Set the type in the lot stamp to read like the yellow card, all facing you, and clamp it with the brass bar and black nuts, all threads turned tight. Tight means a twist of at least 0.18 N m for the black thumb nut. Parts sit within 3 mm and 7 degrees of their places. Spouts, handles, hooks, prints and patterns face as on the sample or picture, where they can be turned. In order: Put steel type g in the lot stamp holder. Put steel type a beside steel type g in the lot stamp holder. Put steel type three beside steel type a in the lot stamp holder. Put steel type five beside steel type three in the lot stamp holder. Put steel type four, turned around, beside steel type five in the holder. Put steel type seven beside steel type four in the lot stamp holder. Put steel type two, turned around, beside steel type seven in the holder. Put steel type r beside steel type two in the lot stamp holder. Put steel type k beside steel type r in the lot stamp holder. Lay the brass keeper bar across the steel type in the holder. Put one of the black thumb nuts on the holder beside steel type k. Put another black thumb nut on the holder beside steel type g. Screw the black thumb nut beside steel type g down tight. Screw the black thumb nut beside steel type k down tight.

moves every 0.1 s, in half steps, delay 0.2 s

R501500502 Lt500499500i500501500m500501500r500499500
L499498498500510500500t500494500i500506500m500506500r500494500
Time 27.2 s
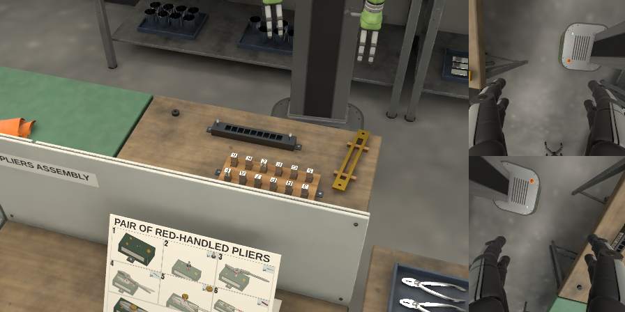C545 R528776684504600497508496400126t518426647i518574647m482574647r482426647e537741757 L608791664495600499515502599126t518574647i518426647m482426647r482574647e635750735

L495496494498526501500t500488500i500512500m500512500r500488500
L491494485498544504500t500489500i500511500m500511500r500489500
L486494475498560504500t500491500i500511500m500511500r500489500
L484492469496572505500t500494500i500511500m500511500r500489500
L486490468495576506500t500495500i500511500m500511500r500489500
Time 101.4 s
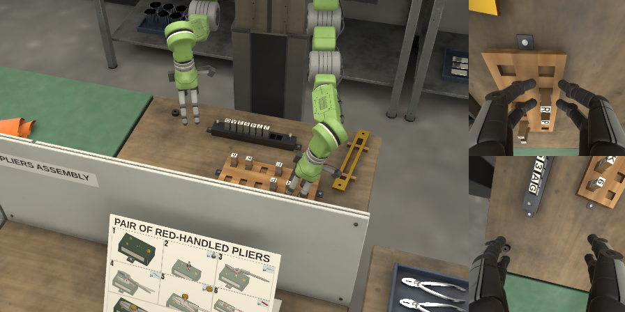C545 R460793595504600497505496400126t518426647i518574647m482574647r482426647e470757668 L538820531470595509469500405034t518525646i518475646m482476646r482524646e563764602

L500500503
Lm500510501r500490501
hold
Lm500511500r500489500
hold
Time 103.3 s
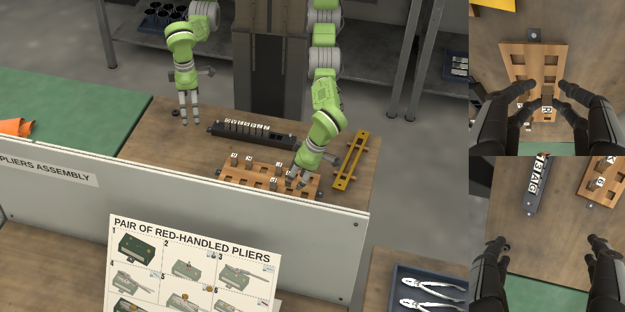C545 R460793595504600497505497400126t518426647i518574647m482574647r482426647e470757668 L538810535470595509469499405034t518525646i518475646m482487648r482514648e563761604

L484492606503502500500
L485496608
L484496606
L484496606
L484494606e516492596
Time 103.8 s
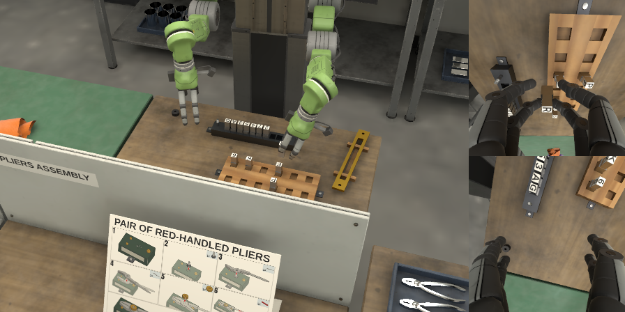C545 R460793595504600497505497400126t518426647i518574647m482574647r482426647e470757668 L534805561470595509469499405034t518525646i518475646m482487648r482514648e564763627

L485498605
L486508589
L488520570
L493524543
L496524521
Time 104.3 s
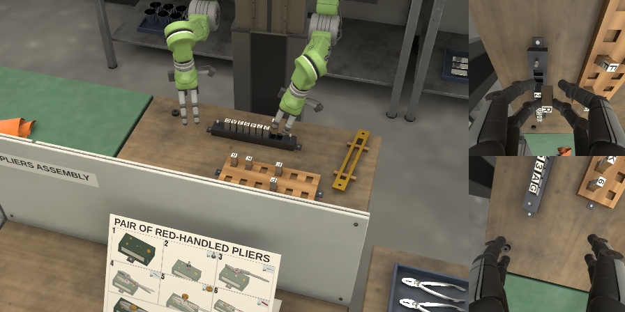C545 R460793595504600497505496400126t518426647i518574647m482574647r482426647e470757668 L530806587470595509469499405034t518525646i518475646m482487648r482514648e570763653

L498522507
L498516504
L500512503
L500506503
hold
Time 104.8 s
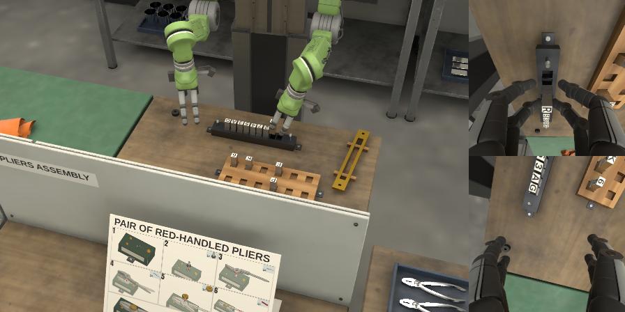C545 R460793595504600497505497400126t518426647i518574647m482574647r482426647e470757668 L529811590470595510469500405034t518525646i518475646m482487648r482514648e571765656

hold
L500506500500500503500
L502514499501500504500
L502516499e497516500
L500512500
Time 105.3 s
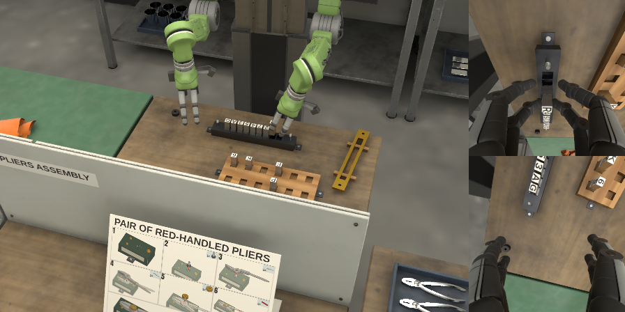C545 R460793595504600497505496400126t518426647i518574647m482574647r482426647e470757668 L529813590469595510469500405034t518525646i518475646m482487648r482514648e571765656

L501510502
L501506502
L501506502
L500506500
L500510500
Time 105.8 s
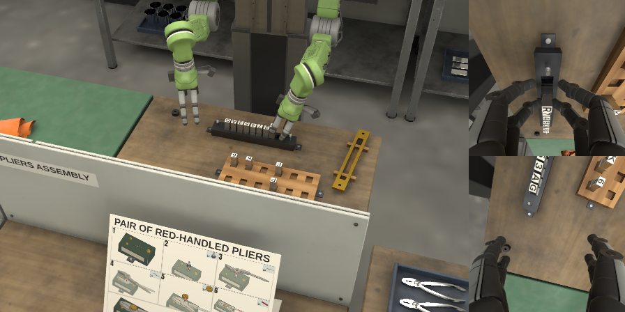C545 R460793595504600497505496400126t518426647i518574647m482574647r482426647e470757668 L529816590468594510469500405034t518525646i518475646m482487648r482514648e571768657

L500512503
L500512503
L500512500
hold
hold
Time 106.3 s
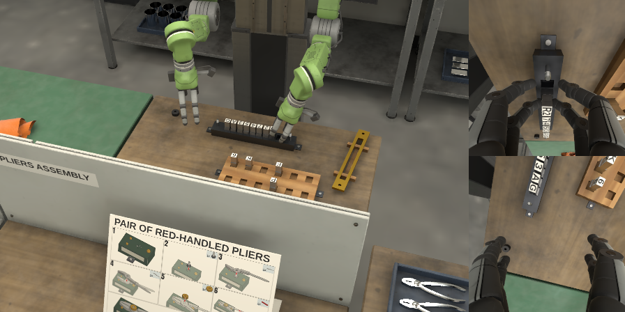C545 R460793595504600497505496400126t518426647i518574647m482574647r482426647e470757668 L529819590469594510469500405034t518525646i518475646m482487648r482514648e571769657

hold
Lm500489500r500511500
Lm500491499r500510499
Lm500492498r500510499
L501500502m500491500r500507500
Lm500495500r500502500
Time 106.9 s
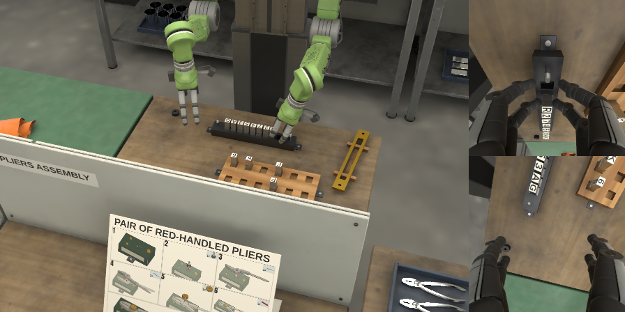C545 R460793595504600497505496400126t518426647i518574647m482574647r482426647e470757668 L529820590468594510469500405034t518525646i518475646m482481647r482520647e571769657

Lm500498501
Lr500499500
Lm500501500
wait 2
L498478497
L493458491e497500482
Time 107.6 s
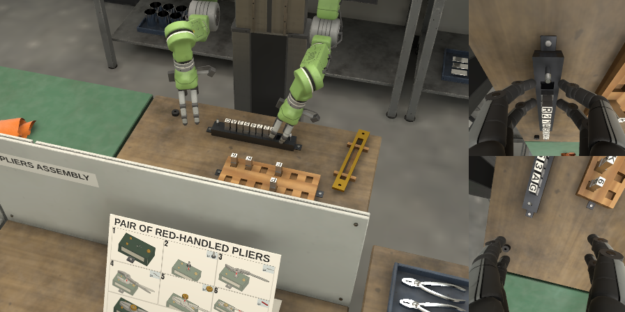C545 R460793595504600497505496400126t518426647i518574647m482574647r482426647e470757668 L529820590468594510469500405034t518525646i518475646m482476647r482525647e571769657

L480450470499500496500e490502455
L464454444498500494500e482502425
L453470423498500494500
L445490413499500496500
L443498410498500494500
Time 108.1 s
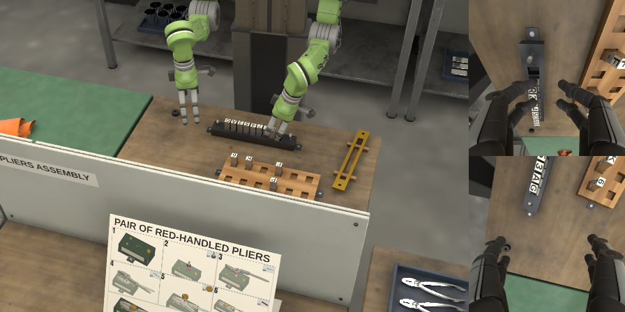C545 R460793595504600497505496400126t518426647i518574647m482574647r482426647e470757668 L524810582471595509469500405034t518525646i518475646m482476647r482525647e569769648

L444504412498500494500
L455524429496500495500
L470542448496500495500
L485548474
L495540491497498500500
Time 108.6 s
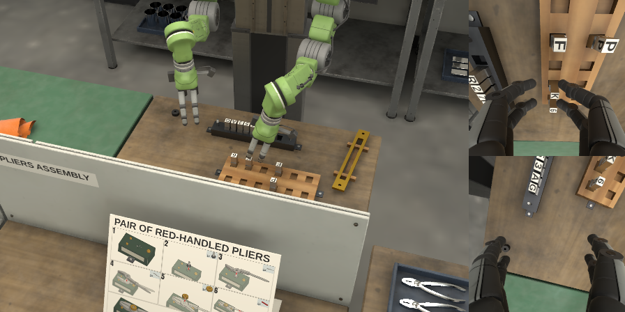C545 R459793595504600497505497400126t518426647i518574647m482574647r482426647e470757668 L510814559477597509468501405034t518525646i518475646m482476647r482525647e557770621

L501524502
L502508503
hold
hold
Lm500510500r500492500
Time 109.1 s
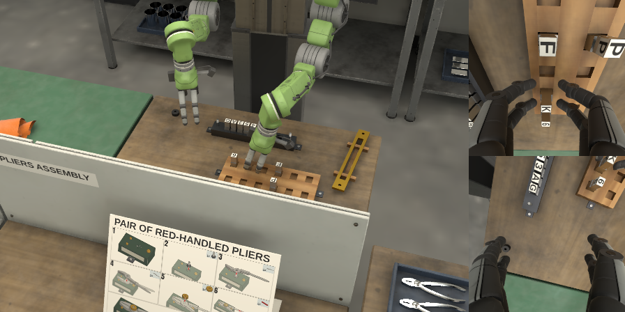C545 R460793595504600497505496400126t518426647i518574647m482574647r482426647e470757668 L509820558477597508469500405034t518525646i518475646m482476647r482525647e557772621

Lm500511500r500489500
Lm500511500r500489500
Lr500492500
Lm500507499r500494500
Lm500510498r500491498
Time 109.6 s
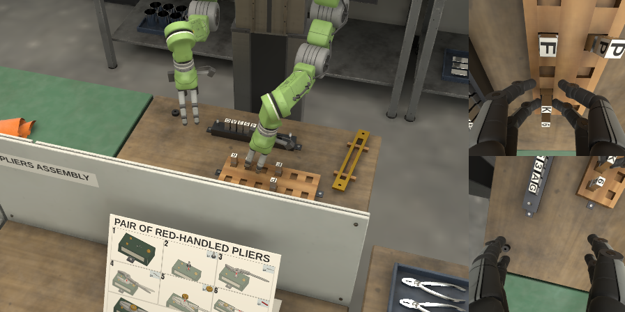C545 R460793595504600497505496400126t518426647i518574647m482574647r482426647e470757668 L509820558477597507469500405034t518525646i518475646m482485648r482515647e557772621

Lm500513496r500488497
Lm500516494r500486495
Lm500518492r500484493
Lr500483493
Lm500518492
hold
L501496502
L501472502
L506448508
L526440530
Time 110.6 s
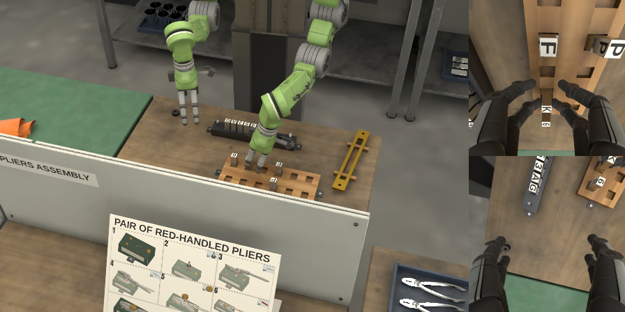C545 R460793595504600497505497400126t518426647i518574647m482574647r482426647e470757668 L509818558477597508469500405034t518525646i518475646m482486648r482514648e557771621

L548450556
L561464572
L568476579
L570482580
L567486577
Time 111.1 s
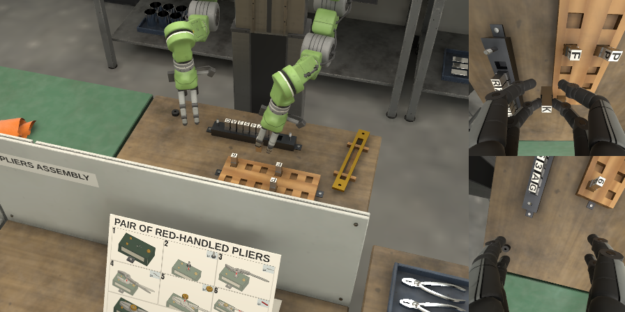C545 R460793595504600497505497400126t518426647i518574647m482574647r482426647e470757668 L519807569477597507469499405034t518525646i518475646m482486648r482514648e562768631

L557496570
L544510557
L524520537
L510524520
L502522509
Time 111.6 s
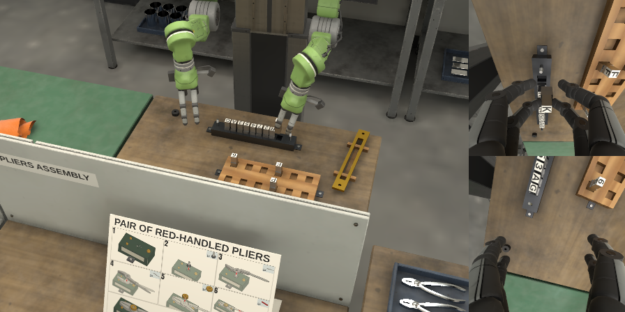C545 R460793595504600497505496400126t518426647i518574647m482574647r482426647e470757668 L534807586477597507469499405034t518525646i518475646m482486648r482514648e569766652

L501518504e502514503
L500512503
L500506503
hold
hold
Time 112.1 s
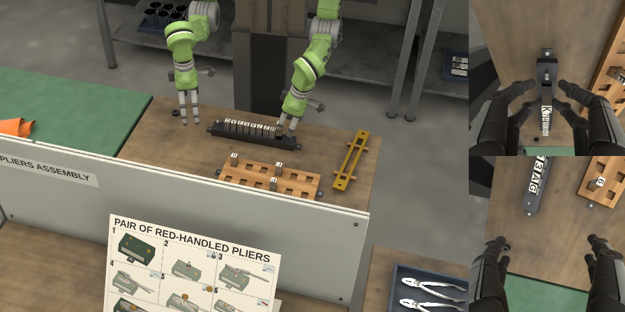C545 R460793595504600497505496400126t518426647i518574647m482574647r482426647e470758668 L535811588477597507469500405034t518525646i518475646m482486648r482514648e570768655

hold
L500506500
L501514502498498501500
L501516502
L500512503
L500508500
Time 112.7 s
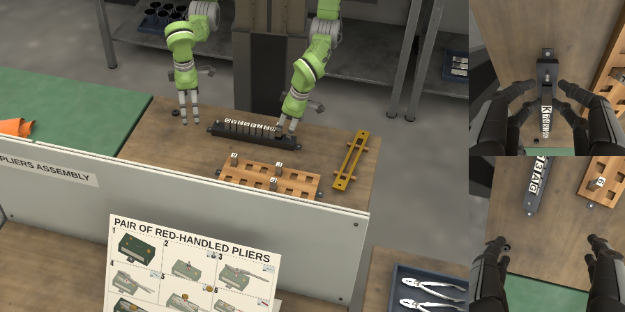C545 R460793595504600497505496400126t518426647i518574647m482574647r482426647e470758668 L535814588477597507470499405034t518525646i518475646m482486648r482514648e570770656

L500508500
L500508500
L500508503
L500508503
L501510502
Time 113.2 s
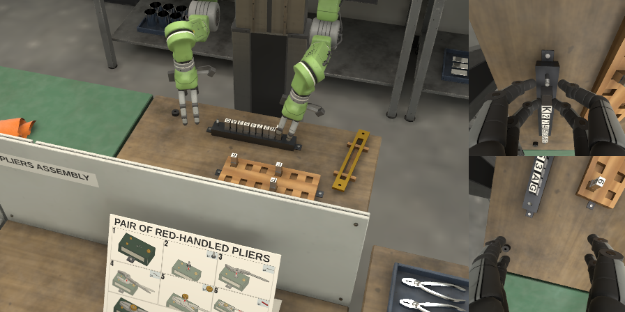C545 R460793595504600497505496400126t518426647i518574647m482574647r482426647e470758668 L534816588477597507470499405034t518525646i518475646m482486648r482514648e571771657

L501512502
L500512500
hold
hold
L501500502
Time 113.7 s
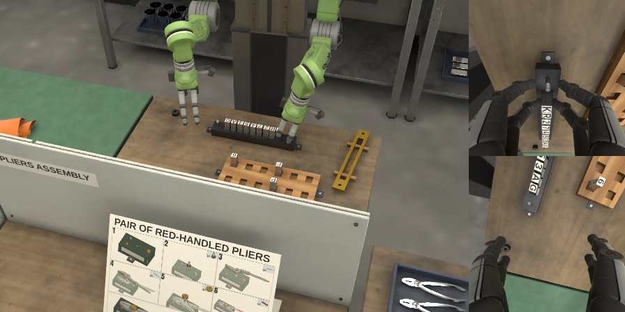C545 R460793595504600497505496400126t518426647i518574647m482574647r482426647e470758668 L534819588477597507470499405034t518525646i518475646m482486648r482514648e571771657

hold
Lm500490500r500509500
Lm500490499r500511500
Lm500491499r500510499
Lm500491500r500509500
